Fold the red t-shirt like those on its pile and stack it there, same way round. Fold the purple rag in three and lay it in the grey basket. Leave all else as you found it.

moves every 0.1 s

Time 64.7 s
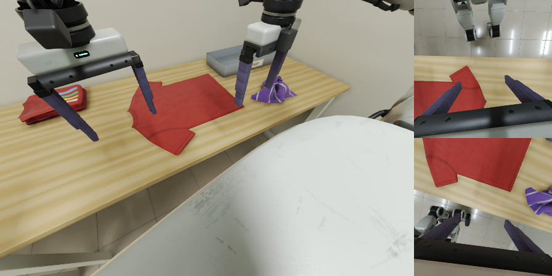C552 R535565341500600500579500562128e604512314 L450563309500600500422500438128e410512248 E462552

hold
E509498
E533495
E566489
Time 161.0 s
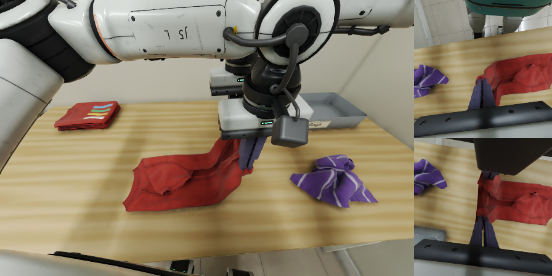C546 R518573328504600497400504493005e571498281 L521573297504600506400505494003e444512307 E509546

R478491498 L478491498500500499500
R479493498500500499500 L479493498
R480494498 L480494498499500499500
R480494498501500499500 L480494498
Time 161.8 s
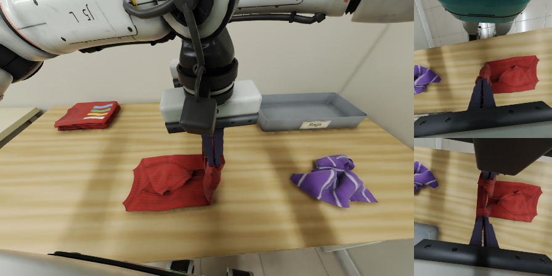C546 R499568326508600497401508493005e553498282 L502567295508600506401508494003e424512305 E509546

R488499499 L488500499
L496500499
hold
L501500500
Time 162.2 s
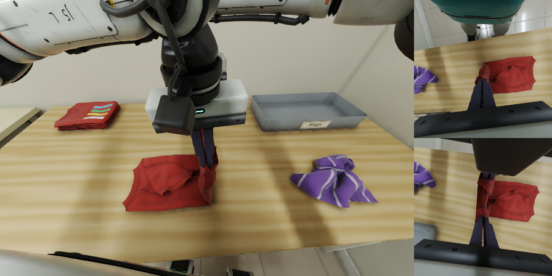C546 R496567326508600497401508493005e550499282 L499567295508600506401508494003e421513305 E509546

hold
R501500500 L501500500 B500500501
R502500500 B500500503
R502500500 L501500500 B500500505
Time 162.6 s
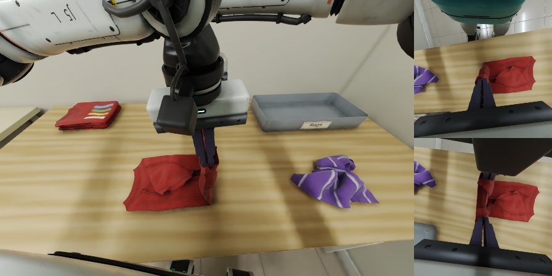C546 R497567326508600497401508493005e550499282 L499567295508600506401508494003e421513305 E509546

R502500500500501499500 L502500500500501499500 B500500506
R504500500e500496498 L503500500 B500500508
R505500500500501500500 L504500500500501500500 B500500510
R507500500500502500500 L504500500500502500500 B500500512
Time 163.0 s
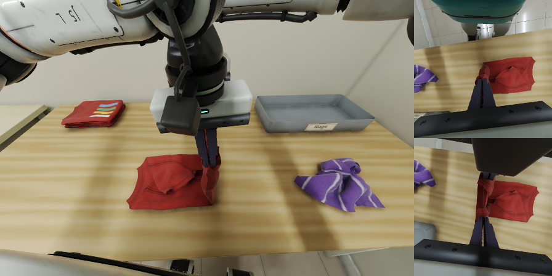C546 R499567326509600497400509495005e551498281 L501567295508599506400509495003e423513306 E509546

R508500500500502500500 L505500500500502500500 B500500514
R508500500500502500500 L507500500500502500500 B500500515
R510500500500502500500 L508500499500503500500 B500500516
R512500499500503500500 L509500499500503500500 B500500518
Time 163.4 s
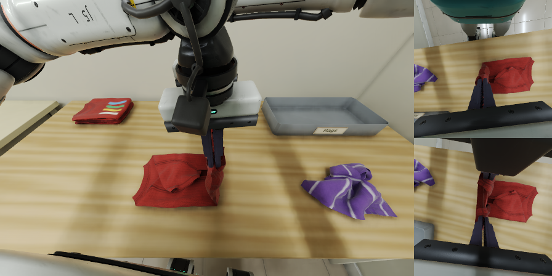C546 R503568326509600497400509499005e555497281 L504567295508600505400508499003e426513306 E509546

R513499499500503500500 L509500499500503500500 B500500519
R514499499500503500500 L510500499500503500500 B500500520
R515500499500504500500 L511500499500504499500e509496500 B500500521
R516500499500504500500 L511500498500504499500e509497500 B500500522
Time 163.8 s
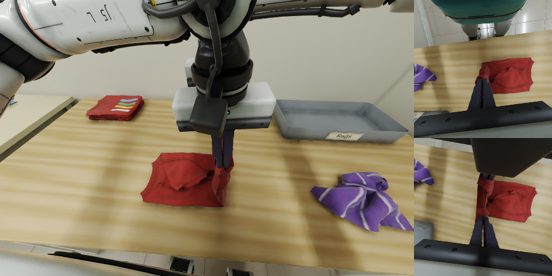C546 R509568325508600496400508504005e561496280 L508568294509599505400509505003e430512307 E509546

R516500498500504499500 L511500498500504500500 B500500523
R517500497500504499500 L512500498500504500500 B500500523
R517500497500504500500 L513500498500504500500 B500500524
R518500497499505500500 L513500497501505499500 B500500524
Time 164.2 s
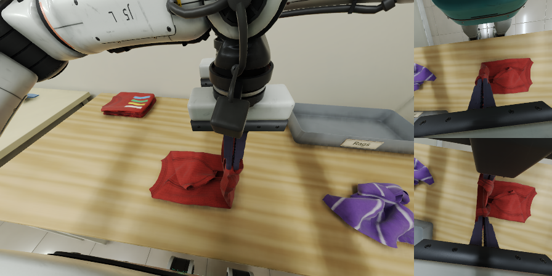C546 R516567324508600496401509511005e568494278 L514568293509600504401509511003e436512307 E509546

R519500497499505500500 L513500497501505499500 B500500524
R518500496500505500500 L513500497500505500500 B500500523
R518500496500504500500 L514500496499504500500 B500500523
R519500496500504500500 L513500496500504500500 B500500523
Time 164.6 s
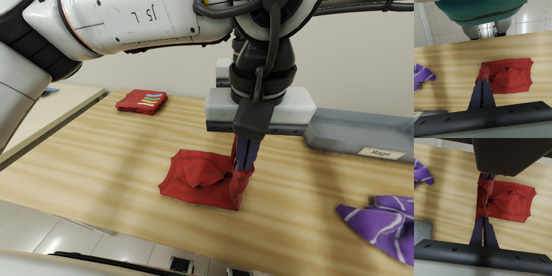C546 R525567323508600495402508518005e575493276 L520568291510599503402509518003e441512307 E509546

R518500495500505500500 L512500496500505500500 B500500523
R517500495500505499500 L512499496500505500500 B500500522
R516500495500504499500 L512500496500504500500 B500500521
R516500495500504500500 L512500496500504499500 B500500520
